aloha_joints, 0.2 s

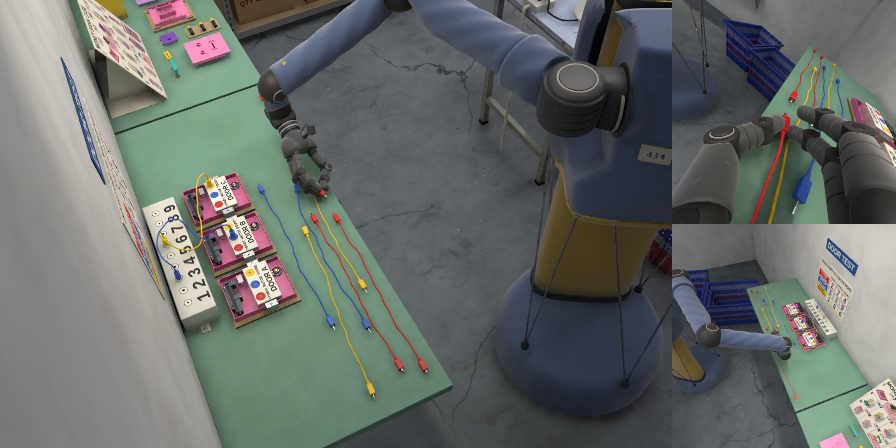R joints 83 137 -115 83 -63 73 60, 25 -843 33, 72 55 -42, 69 -58 42, 9, tips 0 -11 174, 15 26 178, -15 15 178. Torso joints 607. Base. Camera 1211 -521 1375, -61 -15 -78, -14 99 -8
[1.457, 2.400, -2.005, 1.452, -1.100, 1.274, 1.050, 0.06, 0.000, -0.011, 0.174, 0.015, 0.026, 0.178, -0.015, 0.015, 0.178, 0.607, 0.000, 0.000, 0.000]

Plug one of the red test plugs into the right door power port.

[1.356, 2.394, -1.925, 1.490, -1.073, 1.240, 0.985, 0.00, 0.000, 0.001, 0.169, 0.015, 0.026, 0.178, -0.013, -0.004, 0.170, 0.607, 0.000, 0.000, 0.000]
